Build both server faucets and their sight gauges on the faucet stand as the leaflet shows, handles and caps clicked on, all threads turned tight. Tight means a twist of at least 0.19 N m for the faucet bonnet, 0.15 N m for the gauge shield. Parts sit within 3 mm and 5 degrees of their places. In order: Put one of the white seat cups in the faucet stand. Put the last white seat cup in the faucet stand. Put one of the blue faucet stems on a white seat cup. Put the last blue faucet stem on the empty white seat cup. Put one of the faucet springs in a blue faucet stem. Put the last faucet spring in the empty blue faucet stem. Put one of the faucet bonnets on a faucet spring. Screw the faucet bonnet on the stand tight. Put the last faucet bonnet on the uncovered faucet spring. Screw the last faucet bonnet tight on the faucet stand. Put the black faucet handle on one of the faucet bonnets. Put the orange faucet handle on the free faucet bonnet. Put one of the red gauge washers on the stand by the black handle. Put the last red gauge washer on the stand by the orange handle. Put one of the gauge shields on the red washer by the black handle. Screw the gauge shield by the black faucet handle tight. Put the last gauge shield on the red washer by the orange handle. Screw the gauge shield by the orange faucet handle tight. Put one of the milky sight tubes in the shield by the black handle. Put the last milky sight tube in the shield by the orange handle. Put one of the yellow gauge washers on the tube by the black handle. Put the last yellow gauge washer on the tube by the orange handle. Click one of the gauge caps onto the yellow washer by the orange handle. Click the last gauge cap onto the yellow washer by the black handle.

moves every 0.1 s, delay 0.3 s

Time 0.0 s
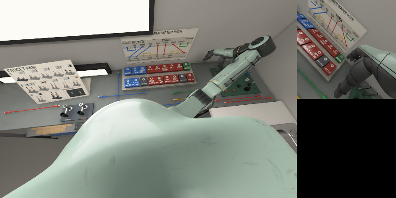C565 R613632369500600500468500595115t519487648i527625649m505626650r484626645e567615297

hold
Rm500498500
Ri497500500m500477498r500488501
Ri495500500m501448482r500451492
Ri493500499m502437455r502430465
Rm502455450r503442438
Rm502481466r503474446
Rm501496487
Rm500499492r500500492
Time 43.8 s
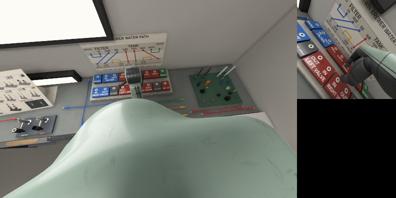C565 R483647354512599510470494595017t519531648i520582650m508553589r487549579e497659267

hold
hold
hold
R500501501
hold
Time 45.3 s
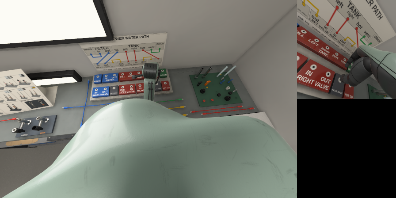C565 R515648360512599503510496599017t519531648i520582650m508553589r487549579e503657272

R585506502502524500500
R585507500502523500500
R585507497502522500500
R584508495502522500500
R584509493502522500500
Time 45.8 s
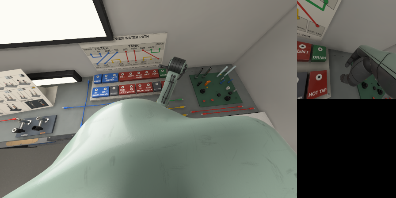C565 R561651362508600497556498583017t519531648i520582650m508553589r487549579e516653281

R584509492502522499500
R583509491502522499500
R578509491502520499500
R572508491502519499500
R566507492502517500500
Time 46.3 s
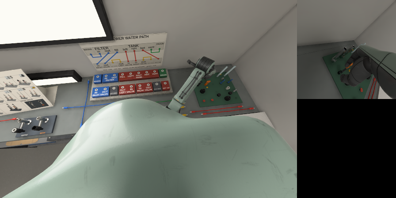C565 R607656359504600497585499553017t519531648i520582650m508553589r487549579e535646286

R560507493501516499500
R554506494501514499500
R548505494501513499500
R544505494502512499500
R537506496501510499500
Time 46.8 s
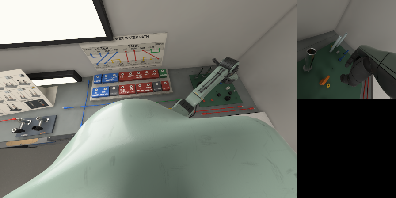C565 R645661354501600498598500521017t519531648i520582650m508553589r487549579e554632292

R531506497501509499500
R520511498
R509515499
R502511499
R500503500
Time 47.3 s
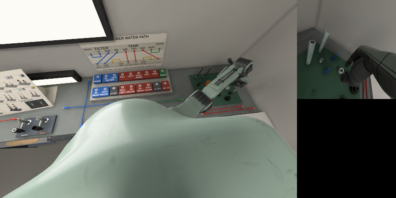C565 R667664352500600499600500501017t519531648i520582650m508553589r487549579e568614296

hold
hold
hold
hold
hold
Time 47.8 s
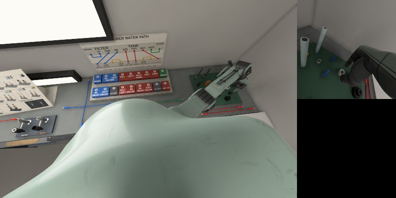C565 R670669351501600500600499500017t519531648i520582650m508553589r487549579e570613296

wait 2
R500504500500501501500
R500509500
R500510500500501500500
R500510500
R500508500
R500506500
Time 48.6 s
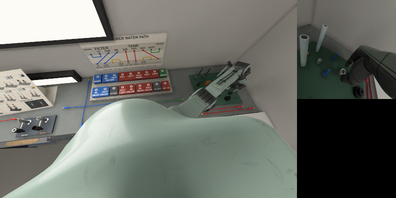C565 R670671351500600500600500499017t519531648i520582650m508553589r487549579e570612297

R500503500
hold
R499500500
Rt500502500i500497500
Rt500505500i501494500
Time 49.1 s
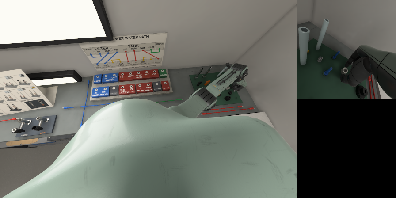C565 R670675351500600500600500498017t519531648i520582650m508553589r487549579e570611297

Ri501494500
Rt500504500i501494500
Rt500503500i501494500
Rt500503500i501494500
R500500500t500501500i500497499
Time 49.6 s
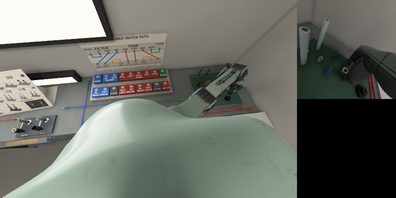C565 R670675351500600500600500498010t520535648i521576650m508553589r487549579e570612297

Rt501505499i501494498m500500498r500500499
Rt501509497i501491496m500500496r500500496
Rt501510497i501491497
Rt501511497i501491497m500500496r500500496
Rm500500496r500500497
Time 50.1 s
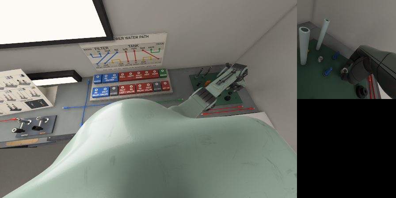C565 R670675351500600500600500498007t519536649i522572650m508553588r487549579e570612297

Rm500500496r500500497
Rm500500496r500501497
hold
R500497500m500500496r500501497
R499486500
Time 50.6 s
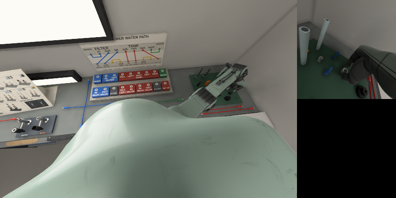C565 R670675351500600500600500498005t519538648i521571650m508553582r487549573e570612297

R497473500t502508498i501491498m500501497r500501497
R490465500
R484462501500500501500
R478466501500497501500
R472476502499492500500
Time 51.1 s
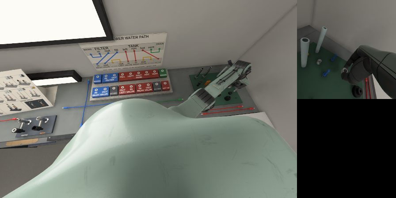C565 R669667351500600500600500498005t519538648i521571650m508554577r486550568e569613297

R467486502499488501500
R464489502500486501500
R456493502500484501500
R448498502499482501500
R443500503499481501500
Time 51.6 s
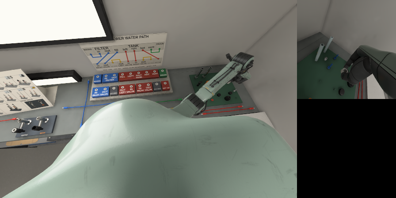C565 R655653352500600500599500511005t519538648i521571650m508554576r486551568e562623295

R436501503500480501500
R429501504500478501500
R422501504499476501500
R417501504499475502500
R414501504500474502500
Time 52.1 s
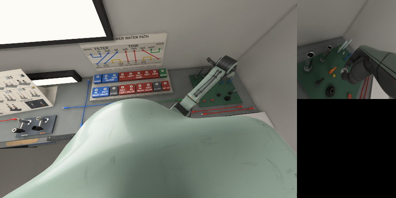C565 R624651354501600500589499545005t519538648i521571650m508554576r486551568e547639288

R414501505500474502500
R415501504499474502500
R414501503499473502500
R414501502499473502500
R415501500500473501500
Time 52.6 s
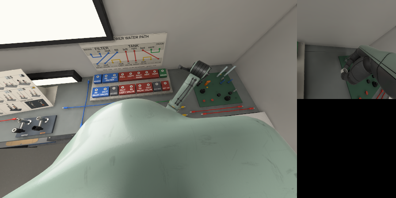C565 R578651357501600500559499581005t520538648i521571650m508554576r486551568e527651280

R415501497500473501500
R414501495499473502500
R414500493499473502500
R415501490500473502500
R415501488500472502500
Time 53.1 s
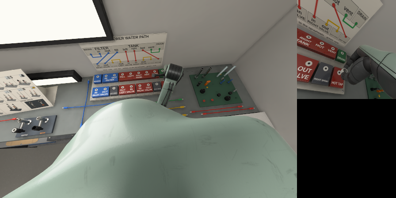C565 R532652357502600500512500599005t520538648i521571650m508554576r486551568e511657272

R415500485499472502500
R417500483499472502500
R420501481500473502500
R421501479500473502500
R421500476499473502500
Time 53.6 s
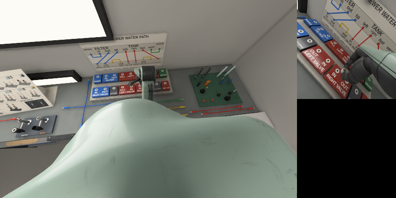C565 R485651351502600500462500592005t520538648i521571650m508554576r486551568e501659268

R422500474499473502500
R423500472500474501500
R423501469499474501500
R422500466499472502500
R423500464499472502500
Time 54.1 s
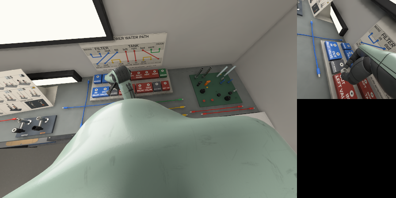C565 R443652338502600501422501562005t520538648i521571650m508554576r486551568e491658269

R423500462499472502500
R423500460499473502500
R424500458500473502500
R425500457500473502500
R425500457499473502500
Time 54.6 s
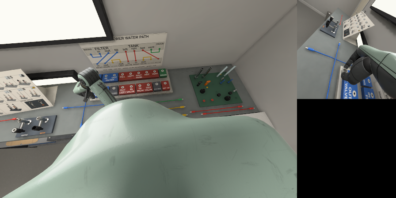C565 R401652319501600501401501515005t520538648i521571650m508554576r486551568e475654274

R428500459499474502500
R435500462499476501500
R440499465499478501500
R446499469500481502500
R451500472500483502500
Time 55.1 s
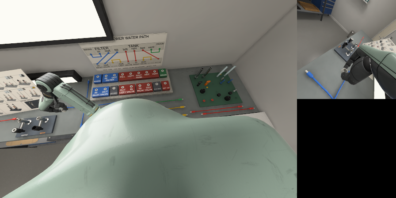C565 R361652297501600501406501466005t520538648i521571650m508554576r486551568e451644276

R456500474499484502500
R459499476499485502500
R463500479500487501500
R468500482500488501500
R473500484500488502500
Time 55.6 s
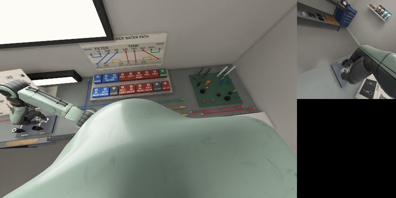C565 R334652282501600500423501436005t520538648i521571650m508554576r486551568e429627275

R480505489500492502500
R488511493
R494510496
hold
hold
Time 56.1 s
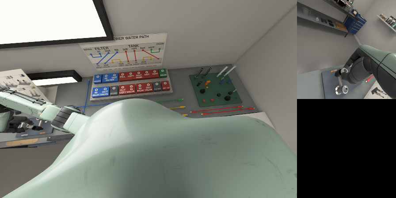C565 R319653274500600500438500422005t520538648i521571650m508554576r486551568e415610274

hold
hold
hold
R501501500499500500500
R501503500499500501500
R501505500499500501500
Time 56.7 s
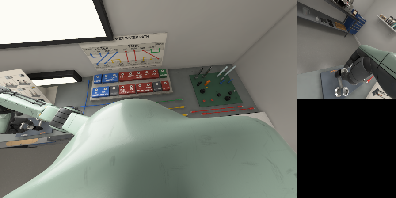C565 R318655273499600500437500422005t520538648i521571650m508554576r486551568e415609273

R501505500
R500505500
R500505500
R500505500
R501505500
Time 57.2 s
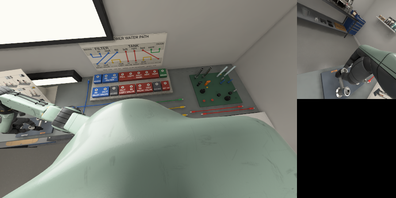C565 R318657273498600499437498422005t520538648i521571650m508554576r486551568e415610273

R501503500
R500501500
hold
hold
hold
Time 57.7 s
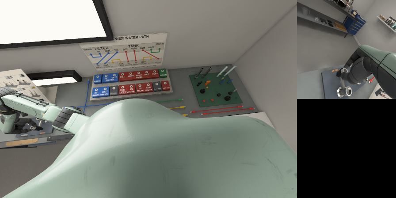C565 R318660273498600499437498422005t520538648i521571650m508554576r486551568e416611273

Rt503509498r500501500
hold
R501500499
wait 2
Rt501508498
Rt501504499i501496499
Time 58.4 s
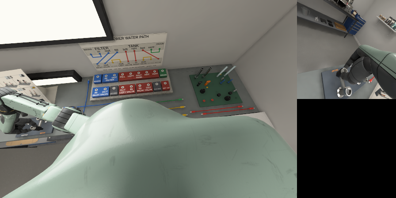C565 R318660273498600499437498422005t521538648i521571650m508554576r486552568e416611273

Rt501500500i500501500
Rt500499500
hold
Rt500499500i500500499
Rt500499500i499501500
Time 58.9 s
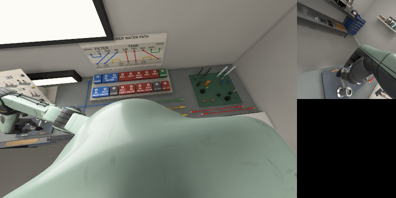C565 R319660273498600499437498422006t521538648i521572650m508554576r486552568e416611273

Rt500497500i499503500
hold
Rm500500501r500500501
Ri500503500m500501504r500498505
R500496500t500501500m500500506r500497508
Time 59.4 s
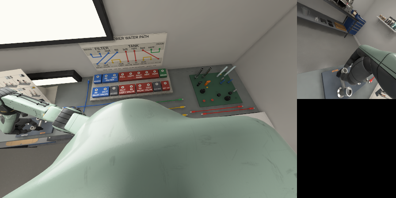C565 R319660273498600499437498422010t520535648i521574650m508554576r486552568e416611273

R500490500t499501500m500496507r500497508
R500486500m499498507r500499506
R500486500m499500506r500500504
R500490500m500502504
Rm500500503
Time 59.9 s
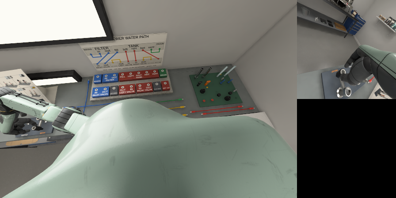C565 R319658273498600499437498422012t520534648i521578650m508553582r487548575e416611273

Rm500500502
hold
Rt500499501i500499500
R507497504500503500500t500503501i500497500
R517495509500507500500t500503499i500496499
R525496513500510500500t501508498i501492498m500500497r500500498
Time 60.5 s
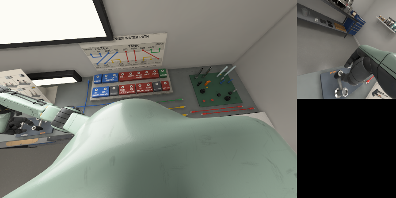C565 R318654273498600499437498422012t519534648i521578650m508552589r487548579e415610273

R530498515500512500500t500501500i500499500m500501500r500500501
R532500517500513500500m500500501r500500501
R535501519500514500500i499503501
R539501521500516499500
R543500522499517499500
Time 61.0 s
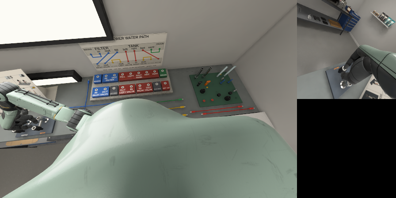C565 R328652278497600499427498432004t520539648i521572649m508553588r487548578e425623274

R547500525500519499500
R552501528500521499500
R557501530500523499500
R563501533500526498500
R567500535500528498500
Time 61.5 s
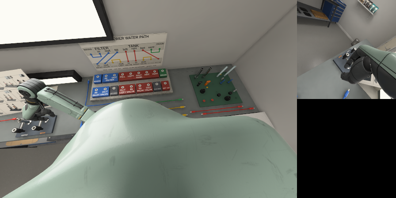C565 R351652289497600500409497458008t520537649i521575650m508552590r487549580e444640273

R569500535500529499500
R570501535500529499500
R570501534500529498500
R571501533500529498500
R572501532500529498500
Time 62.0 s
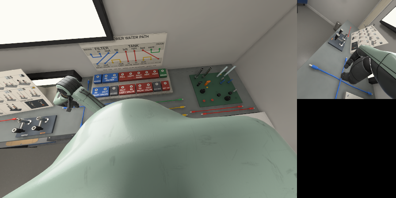C565 R386652307497600501400497507008t519537649i521575650m508552590r487549580e468653270

R571501530500528498500
R569501528500524498500
R567501526500519498500
R566501524500517498500
R565500523500517498500
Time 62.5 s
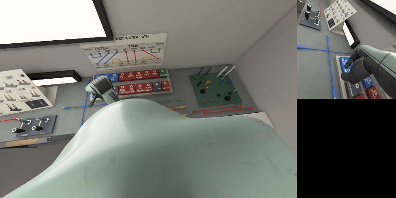C565 R425652324498600501419497558008t519537649i521575650m508552590r487549580e487659263

R565500521500518498500
R565501520500518498500
R565501520500517498500
R565501519500517499500
R567501518500518499500
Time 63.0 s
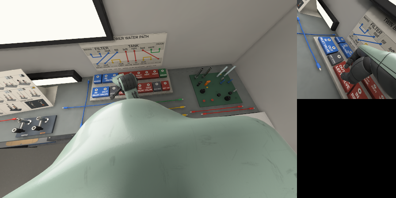C565 R461652336499600501443498582008t519537649i521575650m508552590r487549580e496660259

R568500517500518498500
R570500516500518498500
R572501516500518498500
R576502516500518498500
R577502515500517499500
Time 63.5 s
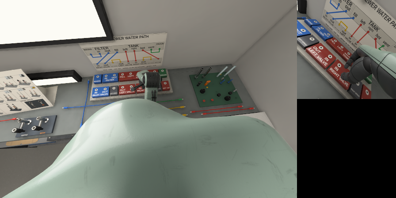C565 R497652345499600501473499596008t519537649i521575650m508552590r487549580e502660261

R578501514500516499500
R579501513500514498500
R579501513500512498500
R579502512500511498500
R579502510500511498500
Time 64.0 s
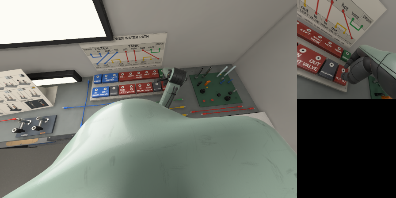C565 R538653352499600501506500600008t519537649i521575650m508552590r487549580e513657270

R579502509500511499500
R578502508500511499500
R579502508500511498500
R579502507501511498500
R576502507501510498500
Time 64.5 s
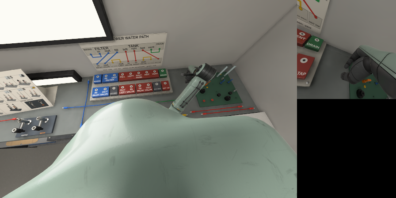C565 R581654358499600500527500596008t519537649i521575650m508552590r487549580e532650279

R572502506500509498500
R567501506500509499500
R562501506501509499500
R557501505501508498500
R552501504501507498500
